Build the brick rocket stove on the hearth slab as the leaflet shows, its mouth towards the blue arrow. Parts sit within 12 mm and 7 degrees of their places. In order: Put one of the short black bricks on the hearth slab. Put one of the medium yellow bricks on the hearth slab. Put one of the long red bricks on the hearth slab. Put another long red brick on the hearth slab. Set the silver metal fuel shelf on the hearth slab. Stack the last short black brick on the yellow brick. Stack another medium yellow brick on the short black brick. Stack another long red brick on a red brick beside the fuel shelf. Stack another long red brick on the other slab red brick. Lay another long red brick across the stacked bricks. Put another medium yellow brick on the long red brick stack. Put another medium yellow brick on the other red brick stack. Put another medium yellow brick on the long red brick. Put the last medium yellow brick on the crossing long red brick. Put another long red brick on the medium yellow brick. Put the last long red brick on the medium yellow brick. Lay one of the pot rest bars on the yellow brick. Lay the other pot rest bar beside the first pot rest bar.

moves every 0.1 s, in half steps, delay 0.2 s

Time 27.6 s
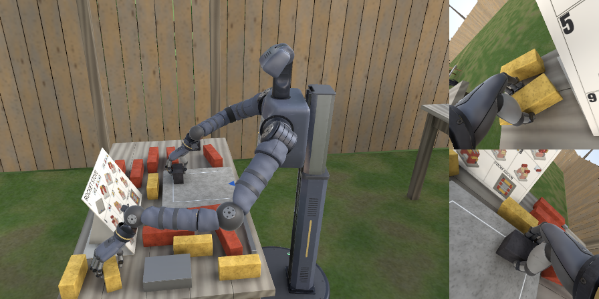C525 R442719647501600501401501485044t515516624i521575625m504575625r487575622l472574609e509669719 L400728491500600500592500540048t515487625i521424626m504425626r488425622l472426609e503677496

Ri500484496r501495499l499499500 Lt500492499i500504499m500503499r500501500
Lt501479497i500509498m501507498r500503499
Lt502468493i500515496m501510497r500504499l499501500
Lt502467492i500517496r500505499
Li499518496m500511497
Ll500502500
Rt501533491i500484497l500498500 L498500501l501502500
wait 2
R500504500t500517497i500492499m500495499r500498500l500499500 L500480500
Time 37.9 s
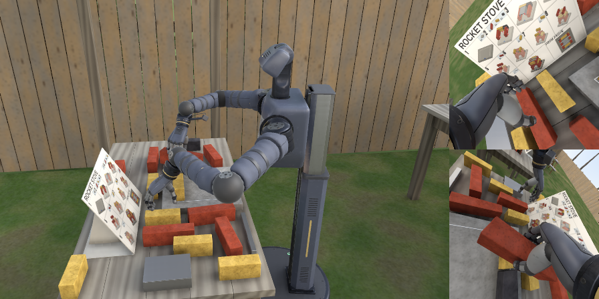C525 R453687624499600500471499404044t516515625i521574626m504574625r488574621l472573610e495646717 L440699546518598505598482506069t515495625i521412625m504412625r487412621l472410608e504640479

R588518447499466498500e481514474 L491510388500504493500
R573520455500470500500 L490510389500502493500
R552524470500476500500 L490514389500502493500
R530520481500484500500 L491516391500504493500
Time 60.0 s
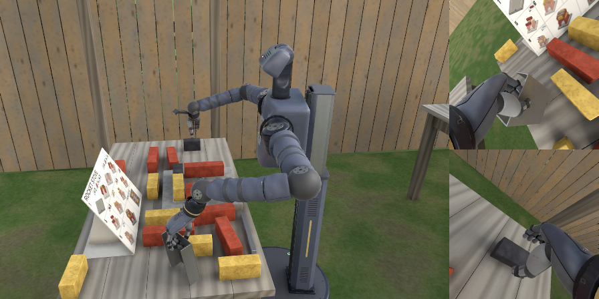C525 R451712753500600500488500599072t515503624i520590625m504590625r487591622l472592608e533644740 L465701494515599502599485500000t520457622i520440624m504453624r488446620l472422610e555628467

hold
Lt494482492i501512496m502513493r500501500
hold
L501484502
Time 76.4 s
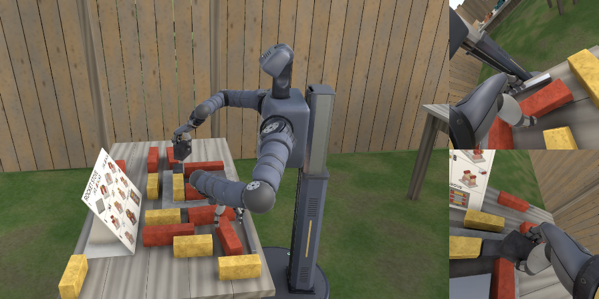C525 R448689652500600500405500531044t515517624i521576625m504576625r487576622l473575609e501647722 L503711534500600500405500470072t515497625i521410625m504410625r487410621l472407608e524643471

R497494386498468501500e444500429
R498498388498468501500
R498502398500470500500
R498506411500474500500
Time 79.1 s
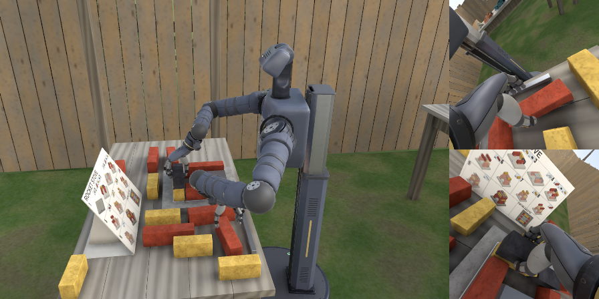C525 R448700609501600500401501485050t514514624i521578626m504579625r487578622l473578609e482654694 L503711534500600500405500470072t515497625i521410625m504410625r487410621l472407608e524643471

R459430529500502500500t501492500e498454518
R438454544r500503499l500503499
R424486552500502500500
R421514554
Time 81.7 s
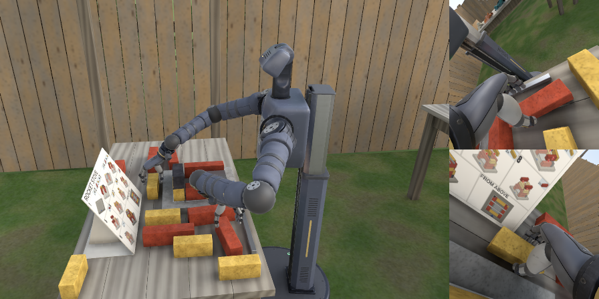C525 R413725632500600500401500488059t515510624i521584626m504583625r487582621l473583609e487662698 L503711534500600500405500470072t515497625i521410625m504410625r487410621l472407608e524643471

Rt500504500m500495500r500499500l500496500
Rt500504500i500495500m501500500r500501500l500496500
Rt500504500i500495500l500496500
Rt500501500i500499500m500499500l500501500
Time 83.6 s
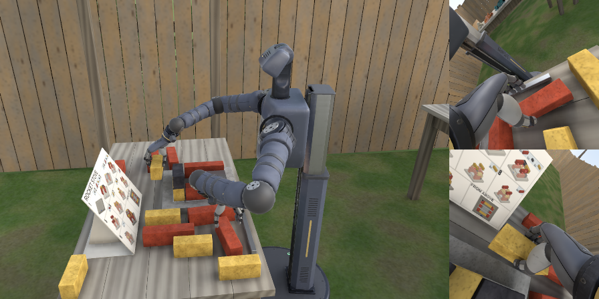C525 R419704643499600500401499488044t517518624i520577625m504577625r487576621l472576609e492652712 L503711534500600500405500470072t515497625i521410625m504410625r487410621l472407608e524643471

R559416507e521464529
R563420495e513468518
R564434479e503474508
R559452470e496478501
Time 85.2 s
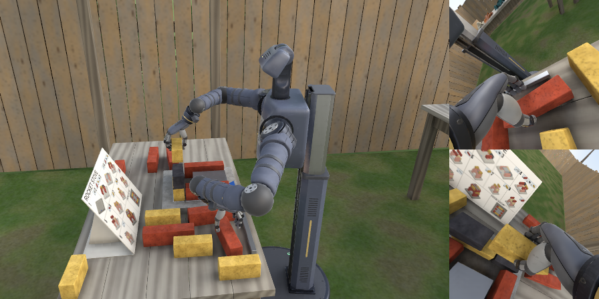C525 R444684641500600500401500483044t516518624i520577625m504577626r487577621l473576609e498643721 L503719534501600500405501470064t515494625i521414625m504415625r487414621l472416609e523646471

R502550499 L502514499t500496500i500505500m500505500r500505500l500506500
R503548500t497531491i501482497l500498500e505520497 Lt500496500i500505500m500505500r500505500l500506500
R503534500e503510498 Lt500496500i500505500m500505500r500505500l500506500
R502516499 L500500500t500496500i500505500m500505500r500505500l501500500
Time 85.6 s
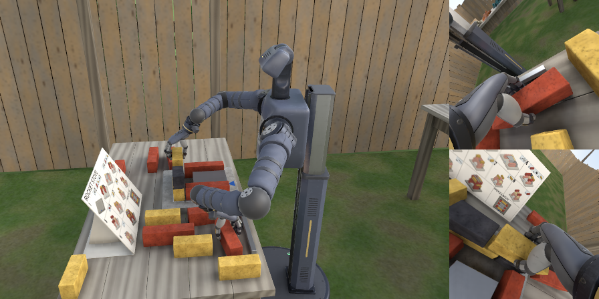C525 R444697641500600500401500483044t516518624i520577625m504577626r487577621l473576609e500649721 L504727534501600500405501470054t515490625i521420625m504421625r487420621l472423609e521649472

R500502500501500502500 Lt500500499i500505500m500502500r500505500l500499500
Lt500494499i500503499r500501500l500501500
Lt501482497i500508498m500504498r500502500l500501500
Lt502470494i499514497m500508498r501504499l500502500
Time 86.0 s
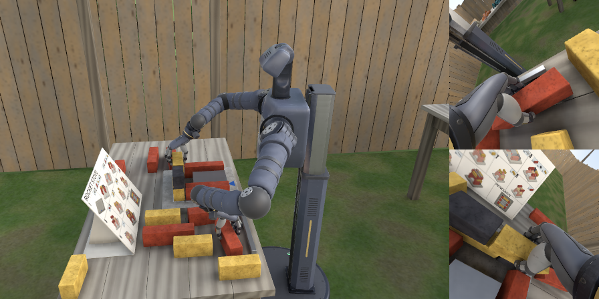C525 R444702641500600500401500483044t514517624i522576626m504577626r487577621l473576609e500651720 L504727534500600500404501471048t515487625i521425626m504425626r487425622l473425609e521649473

Lt503468493i499516497m501509498l500502500
Lt503468492i499517496m501511497l500503500
R503504500t499524494i499487497m500492498r501497500l499498500 L500498500i500518496r500505499
Rt500508499i500496500m500497500r500499500l500499500 L500484500500494500500
R503502500t500499500i500501500m500501500r500501500l500501500 L501464502500486500500
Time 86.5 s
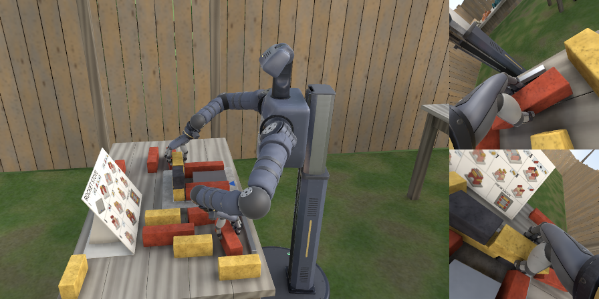C525 R443702641500600500401500483044t514517624i522576626m504577626r487577621l473577609e500651720 L504727534500600500404501471044t515484624i521425625m504425625r488425622l472425609e521649473

Rt500498500i501502500m500502500r500502500l500502500 L502440506500480500500
R504496502t500498500i500504500m500504500r500504500l500503500 L499412513500474500500
R502474503t500497500i500504500m500504500r500505500l500505500 L496400522500468500500t499468492l500502500
R499448506t500489500i500511500m500511500r500511500l500511500 L492402530500464500500
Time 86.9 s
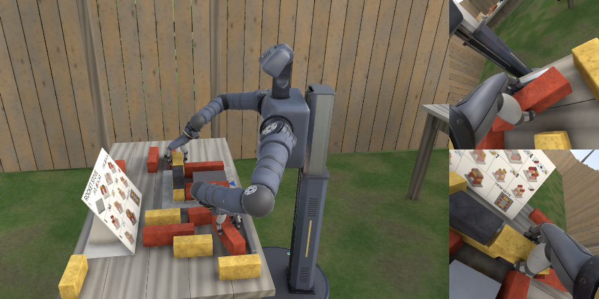C525 R443702641500600500401500483049t514515624i522578626m504579626r487579622l473578609e500651720 L503719535500600500408500460044t517485624i521426625m504426625r487426621l473427609e524646471

R496428518t501488500i500511500m500511500r500511500l500510500 L489408540500464500500
R494424536500498500500t501492500i500507500m500507500r500507500 L486412549500464500500
R486442567l500503499 L484420560500464500500
R481470590500498500500i499500500e553468546 L481428570500464500500
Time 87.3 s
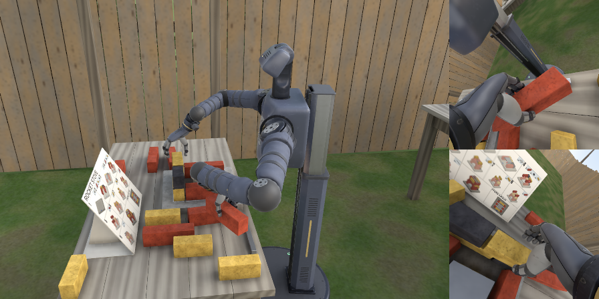C525 R443690643500600500401500483070t515504625i522590626m504590626r487590622l473590609e500647722 L501700542500600500422500438044t517485624i521426625m504426625r487426621l473427609e528640469

R476498601500498500500 L479436577500464500500
R476516601500496500500 L478442580502464499500e448502517
R478528600 L477450581502462499500
R479534598 L475454582501462502500t498468491l501502500
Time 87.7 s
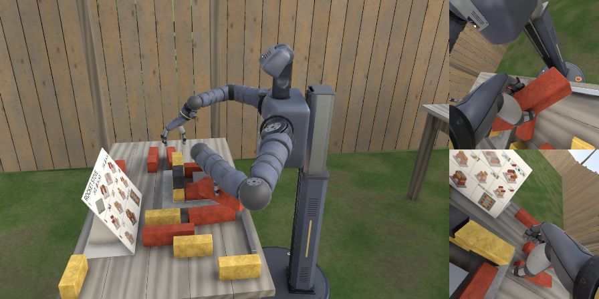C525 R438685662500600501402500481072t515503624i521590626m504590626r487591622l473592608e510641730 L497687556500600500440500420044t517485624i521426625m504426625r487426621l473427609e521640471

R480540596500498500500 L476460586501464502500
R480544593 L474464587500464500500
R479548591498498501500 L474468590502464499500
R481552587498498501500 L474472590503464500500
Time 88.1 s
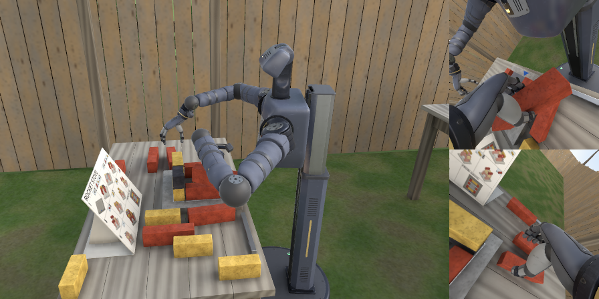C525 R433693683500600501402500479072t515503624i521590626m504590626r487591622l473592608e521641736 L492679574500600500464500407044t516485624i521426625m504426625r487426621l473427609e507642478

R483554576500498500500 L474478590501464502500e427494562
R487554564 L475484589500464500500e428490571
R492548540 L476492584500466500500e437496567
R496538522501498502500 L478502572501468502500e451500562
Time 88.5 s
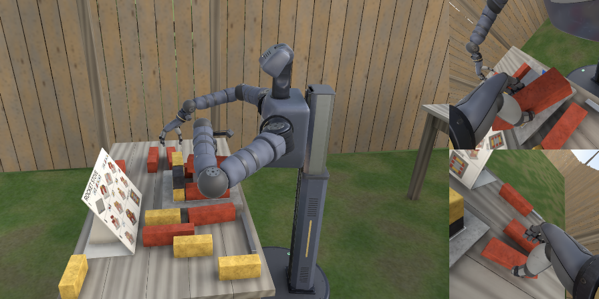C525 R429704700500600500402500478072t515503624i521590626m504590626r487591622l473592608e525643738 L486675593500600500490500401044t516485624i521426625m504426625r487426621l473427609e491642490

R499518508 L486512549501476502500e470506544
R501504502500500500500 L491516526501484502500e485506523
R502498496 L499508508500492500500e494506509
L498496501e498502501
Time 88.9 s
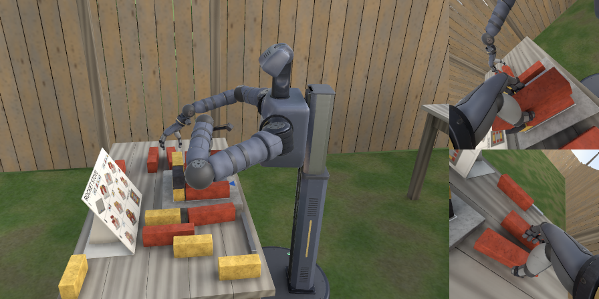C525 R428711705500600500403500477072t515503624i521590626m504590626r487591622l473592608e525645737 L482678607500600500510500400044t516485624i521426625m504426625r487426621l473427609e480643503

L500492500e499496498
Le499492496
hold
hold
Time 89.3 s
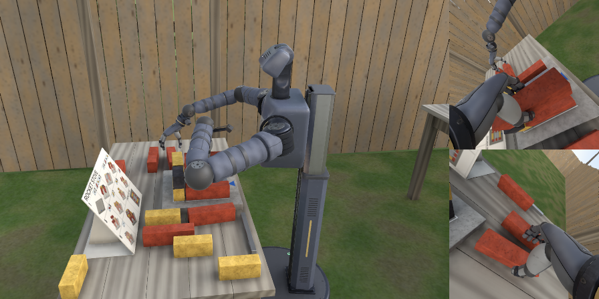C525 R428711704500600500403500477072t515503624i521590626m504590626r487591622l473592608e525646737 L481679607500600500512500401044t516485624i521426625m504426625r487426621l473427609e479644504

hold
hold
R501518502t500505500i500497500m500495500r500495500l500495501 L501504502
R501538502l500495501 L501516502
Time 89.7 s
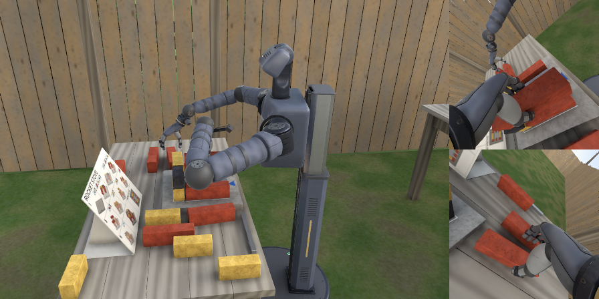C525 R428711704500600500403500477072t515503624i521590626m504590626r487591622l473592608e525646737 L481679607500600500512500401044t516485624i521426625m504426625r487426621l473427609e479643504

R502558499i500497500m500495500r500495500l500495500 L501532502t498468492i499517496m500509498r501504499l500501500
R502562499t500504500i500497500m500495500r500495500l499500499 L501542502
R503552500501500502500t500504500i500497500m500495500r500495500l499502499e491510494 L502550499
R502532499t500504500i500496500m500494500r500495500l499503498e492506496 L502548499
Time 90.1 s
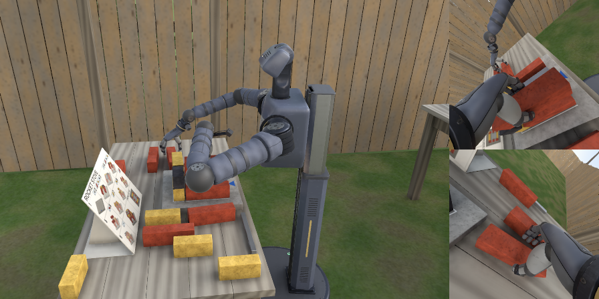C525 R428721704500600500403500477064t515508624i521587626m504585626r487586622l474583611e524648736 L481686608500600500512500401044t515485624i521426625m504426625r488426621l473427609e480646504

R500512500t500504500i500496500m500494500r500495500l499503498 L502548499
Rt500504500i500496500m500494500r500495500l499504498 L503544500498500501500
Rt500504500i500496500m500494499r500495500l499508498 L503532500
R503500500t500504500i500495500m500499499r500495500 L501514502500500500500
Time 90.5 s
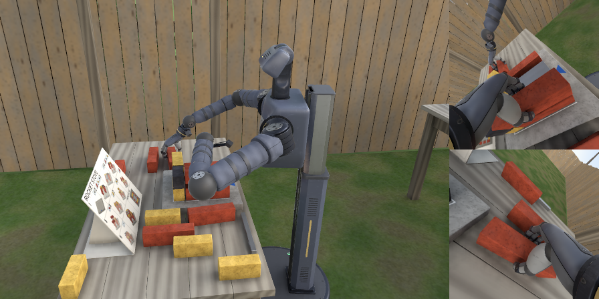C525 R428727705500600500403500477053t515512624i521582626m504578626r487579622l474582611e522650735 L481698608500600500512500401044t515485624i521426625m504426626r488426621l473426609e482653504

Rt500504500i500495500r500499500 L501500502
Rt500499500i500495500
Rt500501500i500499500
Rt501512498i500493499m500496499r500498499
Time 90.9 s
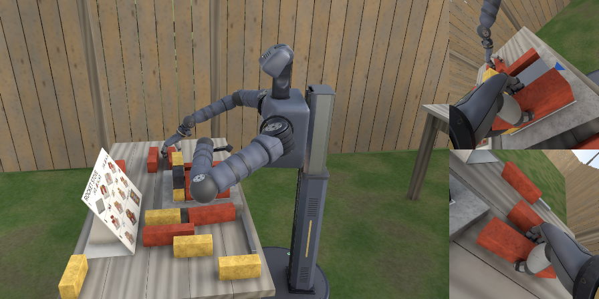C525 R428727705499600500403500477048t515515625i521578626m504578625r487577622l472590609e522650735 L481702608500600499512499401044t514485624i521426625m504426626r488426621l473426609e483656504

Rt502525495i500487497m500493498r500497499l500499500
Rt502532492i500482496m500490498r500495499
R502496499500498500500t502530492l500499500 L503502498t500475495i500513498m500507498r500503500
R502484499500494500500t502530492i500482496m500489498l500498501 Lt500491499i500504499m500503499r500501500l500501500
R503468498500488500500t502530492 L500498497t500501500i500499500m500499500r500499500l500499500
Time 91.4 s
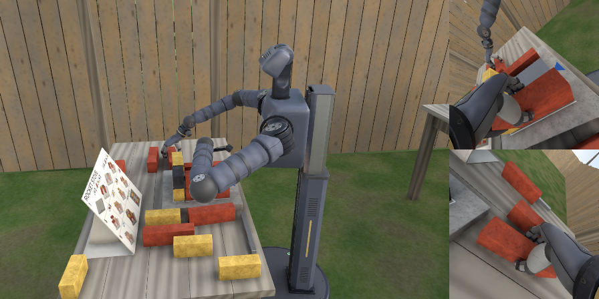C525 R428727705500600500403500477044t515517624i521577625m504577625r487577621l473589609e522650735 L481702608500600499512499401044t514485624i521426625m504426626r488426621l473426609e483656504

R504442492498480501500 Lt500502500i500498500m500498500r500498500l500498500
R505420487500472503500l500501500 L502494496t500503500i500497500m500496500r500496500l500496500
R515402480500466503500 L503474498t499503500i500496500m500495500r500495500l500495500
R524402475501464502500 L503448498t500509500i500489500m500489500r500488500l500487500
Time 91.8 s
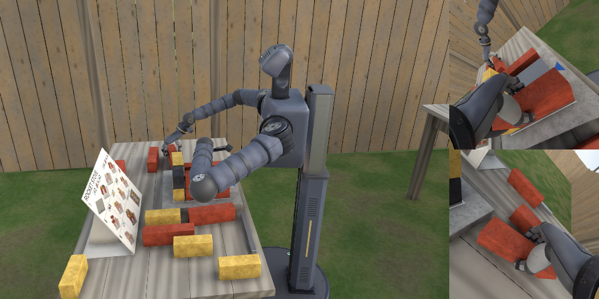C525 R429721704500600500406500466044t516517625i521576625m504576626r487576621l472587610e523649736 L481702608501600499512499401049t515488625i521424625m504424626r488424622l473425609e483656504

R529408469500462500500 L500422493t500509500i500488500m500488500r500488500l500486499e488448497
R534418466499462498500 L493408480i500490500e495442486
R536420462498462501500 L478424452t500502500l500496499e518450460
R539424458500462500500 L462452424
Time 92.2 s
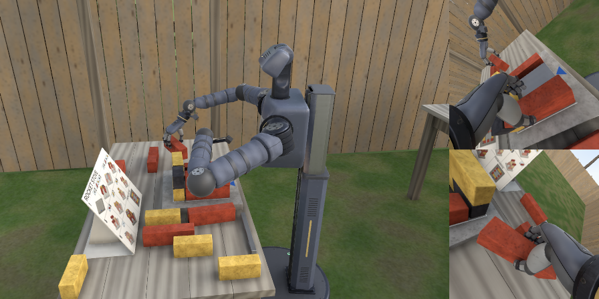C525 R434704699500600500419500442044t516517625i521576625m504576626r487576621l472588610e527644738 L480689607500600499512499401069t515496625i521412626m504412626r488412622l472410609e481650504

R542426452500462500500 L454482405
R544430451500462500500 L451504400
R549438452500462500500t500531491r501496500 L452522402
R551442451499464498500 L451530405
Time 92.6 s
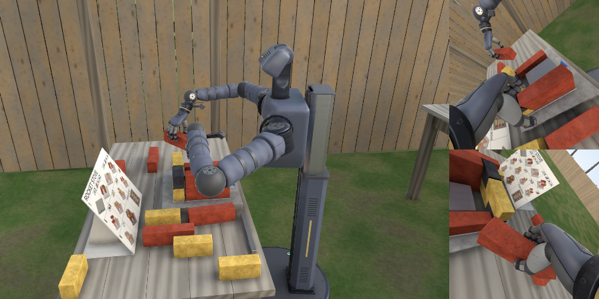C525 R442690690499600500438500421044t516517625i521576625m504576626r487576621l472588610e529640739 L472681591500600500512499401073t515497625i521410626m504410626r488410622l472408608e489643492

R552446448499464498500 L452536406498500501500
R554450444500462500500 L452540406
R557458442500462500500e490490497 L455546407
R558464441499462498500e488490497 L456548408
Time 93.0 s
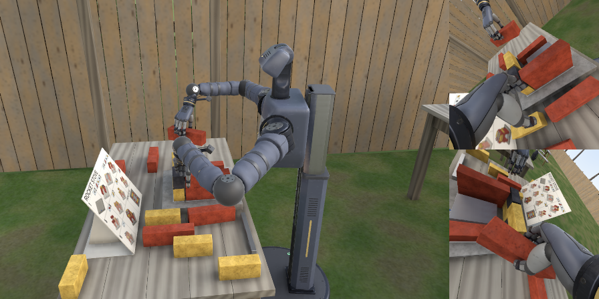C525 R453680680499600500462500407044t516517624i521576625m504576626r488577622l473588610e529638740 L461687571501600500512500401073t515497625i521410626m504410626r488410622l472408608e503643481

R560472440500462497500e485496496 L457552413
R558482441502464499500e481498494 L458556417
R552496446500466500500e480502492 L462556424
R547508452499470498500e484506494 L469554436
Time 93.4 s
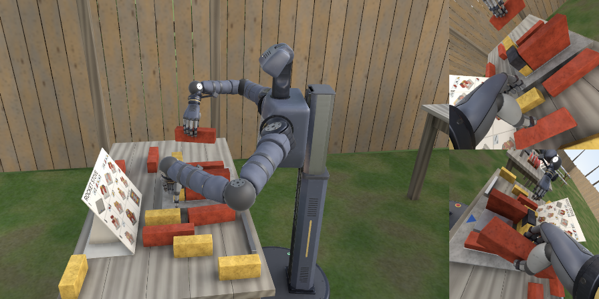C525 R466674667500600500490500401044t516517624i521576625m504576626r488577622l473588610e527637739 L452698552501600500512500401073t515497625i521410626m504410626r488410622l472408608e511644476

R532516469499476498500e485510493 L480548458
R518518484500484500500e488506494 L489538478
R508510494500492500500e497504500 L496522491
Re496500498
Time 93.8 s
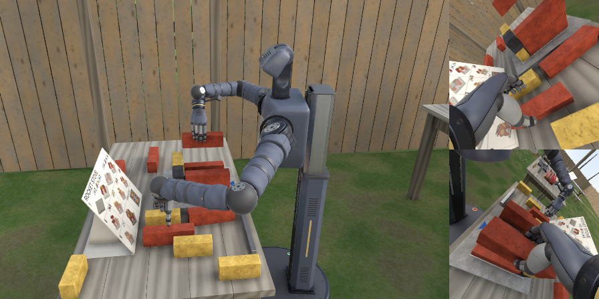C525 R474678659500600500510500401044t516517624i521576625m504576626r488577622l473588610e524638738 L446709540501600500512500401073t515497625i521410626m504410626r488410622l472408608e512647476

hold
hold
hold
hold
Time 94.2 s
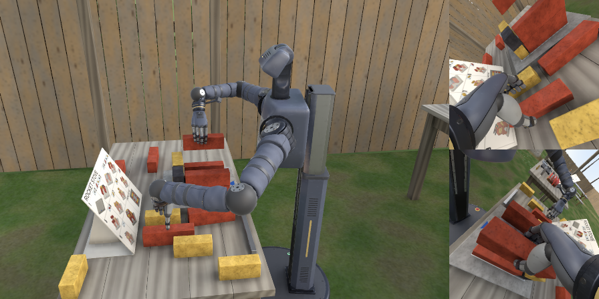C525 R474679658500600500512500401044t516517624i521576625m504576626r488577622l473588610e523639737 L445711539501600500512500401073t515497625i521410626m504410626r488410622l472408608e512648476

R502504499498500501500 L500518500501498502500t500496500i500504500m500505500r500505500l500505501
R502516499496500501500 L500538500
R502532499 L502556499i500504500m500505500r500505500l500506501e493514507
R500542500 L502562499t500496500i500505500m500505500r500505500l500505500
R502548499 L500552500m500505500r500505500l500505500
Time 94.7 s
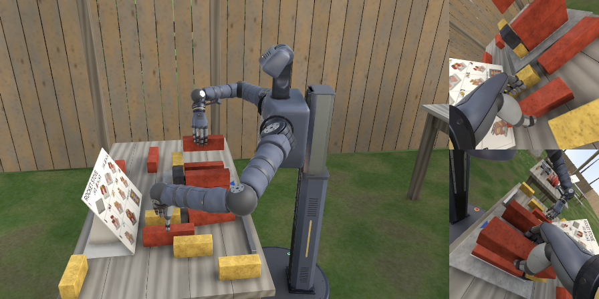C525 R474682658500600499512499401044t516517624i521576625m504576626r488577622l473588610e524640738 L445715539500600500513500401067t515495625i521413626m504413626r488413622l473412609e512649477

R502548499t500531491i499482496m501489496r500495499 L503536500t500496500i500505500m500505500r500505500l500504500
R503548500 L502516499t500496500i500505500m500506500r500505500l500505500
R503546500 Lt500496500i500505500m500506500r500505500l500505500
R503530498 Lt500496500i500505500m500506500r500505500l500504500
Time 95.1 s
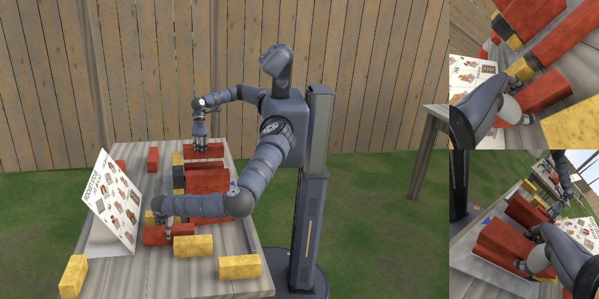C525 R474693658500600498512498401044t516517624i521576625m504576626r488577622l473588610e524643737 L445726539500600500513500401058t515491625i521418626m504419626r488419622l473418609e510653478

R500512497 Lt500496500i500505500m500500499r499500500l500504500
R500500497 Lt500496500i500505500r500499500l500505500
R502496499 Lt500499500i500501500m500502499r500501500
Lt501488498i500507499m500506499l500501500
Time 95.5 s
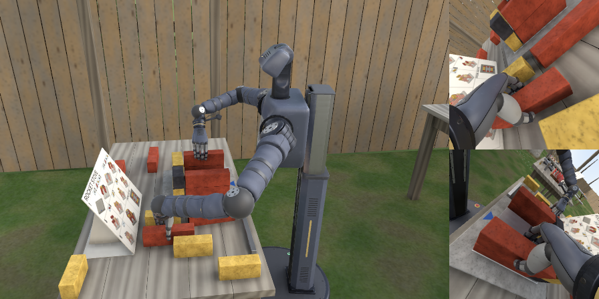C525 R474702658500600498512498401044t516517624i521576625m504576625r487576622l473588610e524646737 L445727540500600500513500401048t515487625i521423626m504423626r488423622l473423609e510653479

Lt502476495i500513497m500509498r500503499
Lt503468492i499518496m501510498r500505499l500502500
Lt502470492i499517496
Lt503469492i499519496m501512498
hold
R501502502t499524495i500487498m500492498r501496499 L502496499498500501500m500512497l501503500
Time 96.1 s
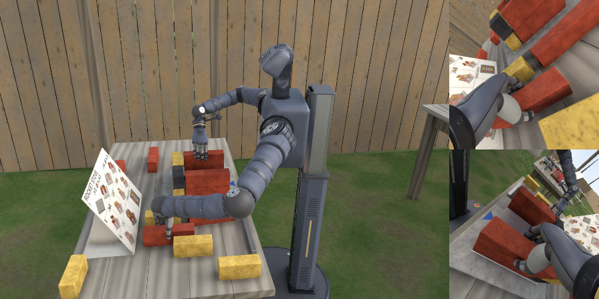C525 R474702658500600498512498401044t516517624i521576625m504576625r487576622l473588610e524646737 L445727540500600500512500401044t515483624i521424625m504424625r487424621l472424609e510653479

R501500502t499508499i500495500m500497500r500499500l500501500 L503482500500504500500
Rt500499500i500501500m500501500r500501500 L504462502500512500500
Rt500498500i500502500m500502500r500502500l500502499 L503432510501518502500
R502494503t500497500i500503500m500503500r500503500l500503499 L506408518501524502500t499468491l500501500
R504474502t500496500i500504500m500504500r500504500l500504499 L514388530500530500500
